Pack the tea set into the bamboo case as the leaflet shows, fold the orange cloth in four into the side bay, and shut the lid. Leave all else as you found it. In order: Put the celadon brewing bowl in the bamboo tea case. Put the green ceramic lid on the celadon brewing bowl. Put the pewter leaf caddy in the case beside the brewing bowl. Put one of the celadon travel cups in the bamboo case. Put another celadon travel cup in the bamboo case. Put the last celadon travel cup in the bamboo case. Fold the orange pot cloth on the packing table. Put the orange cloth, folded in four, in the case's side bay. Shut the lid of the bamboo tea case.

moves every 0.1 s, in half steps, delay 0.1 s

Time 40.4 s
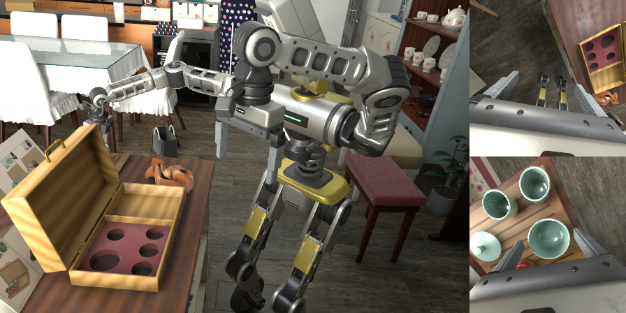C529 R374666553479598507532500595099e451594574 L508581387500600500427500569110e573545413

hold
hold
R500496500
R500466500
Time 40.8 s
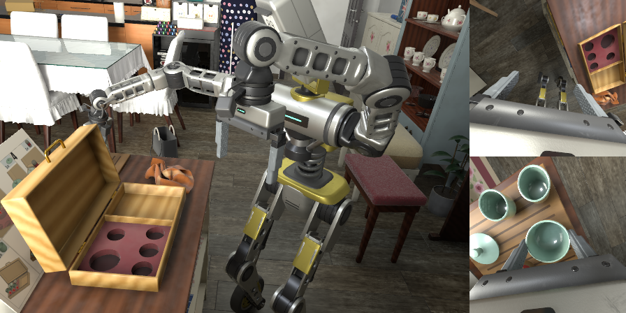C529 R374667553479597508532499595078e451594573 L508581387500600500427500569110e573545413

R503428499
R509404492500498500500
R521402480500490500500
R552432450500474500500
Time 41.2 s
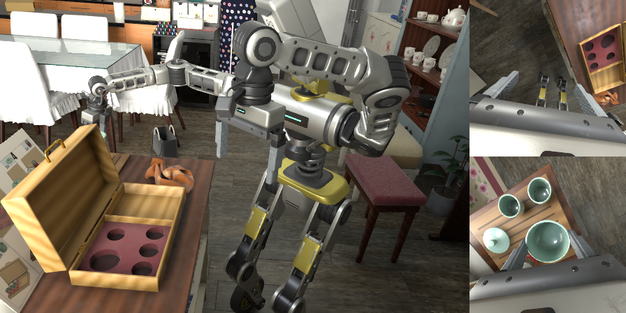C529 R376649551479598506529500596078e453592578 L508581387500600500427500569110e573545413

R585468418500460500500
R603490403500452500500
R609498398501448498500
R611502397499446497500
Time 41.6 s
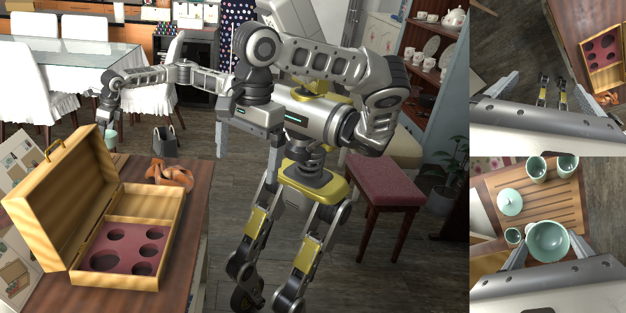C529 R393645535477597501501500600078e458594584 L508581387500600500427500569110e573545413

R612504395499444497500
R612504395499446497500
R610504393501448498500
R602504386501450498500e470470450
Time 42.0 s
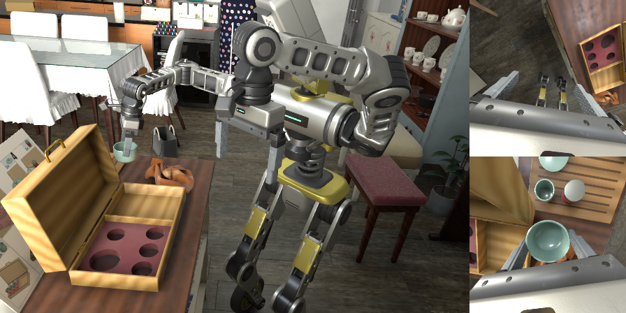C529 R419645510479597491458499591078e456594582 L508581387500600500427500569110e573545413

R590504378499456497500e458456428
R568502368499466497500
R547504362501476498500
R520504355
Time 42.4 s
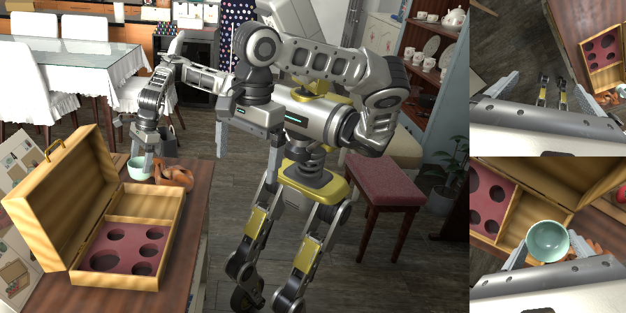C529 R434645483483598487436499577078e447584562 L508581387500600500427500569110e573545414

R500502351
R483504352498502499500e491480352
R474504353498506499500
R471502356498510499500
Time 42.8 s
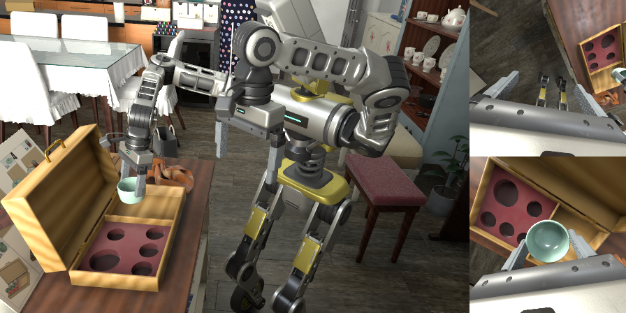C529 R432646456483598487436499577078e444580538 L508581387500600500427500569110e573545414

R472502360497510501500
R474506378497508501500
R478510398497506501500
R480512412497506501500
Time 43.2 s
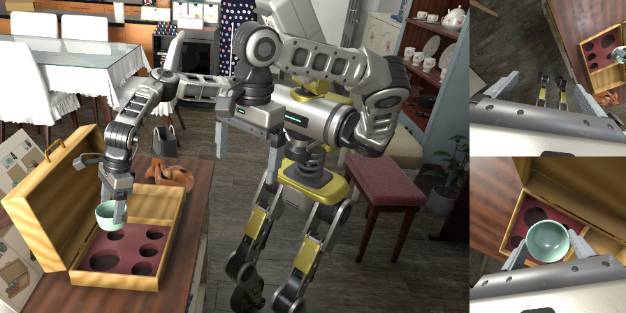C529 R426647426482598488441500581078e452585503 L508581387500600500427500569110e573545414

R487530435
R495554465500502500500
R496550486500502500500
R497524497
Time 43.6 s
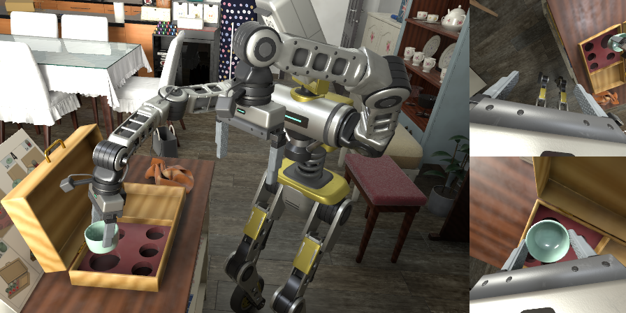C529 R424654417482598488443500582078e459591492 L508581387500600500427500569110e573545414

hold
R500500500
hold
R500516500
R497536503
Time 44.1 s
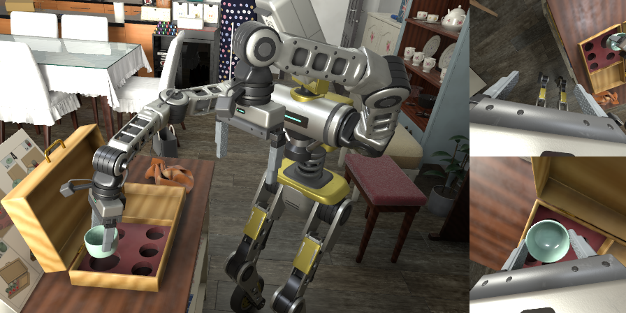C529 R424656417482598488443500582078e460594491 L508581387500600500427500569110e573545414

R497542503500502500500
R497534501
R500526500
R500524500
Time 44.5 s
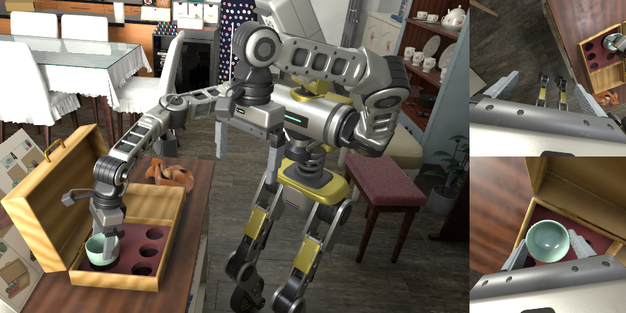C529 R424664417482598488444500583078e460598490 L508581387500600500427500569110e573545413

R500524500
R500524500500500500513
R500518500
R500508500
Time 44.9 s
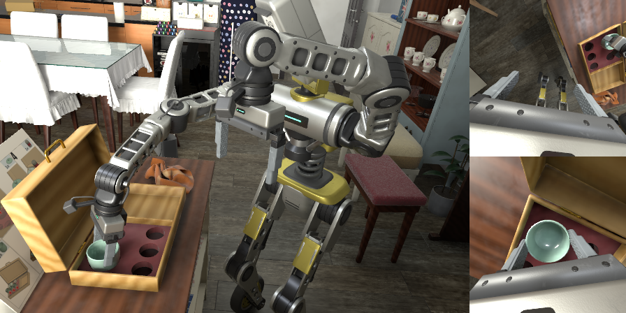C529 R424669417482598488444500583083e461600489 L508581387500600500427500569110e573545414

hold
R500498500
R500474500
R500440500
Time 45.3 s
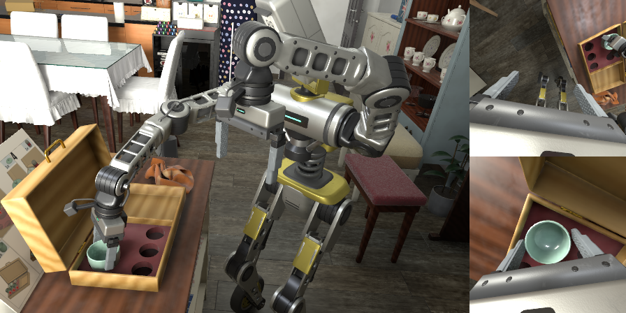C529 R424670417482598488444500583091e461601489 L508581387500600500427500569110e573545414

R501416515498506499497
R502412539497516495491
R501438576497532491500e450440585
R504476611495550488500
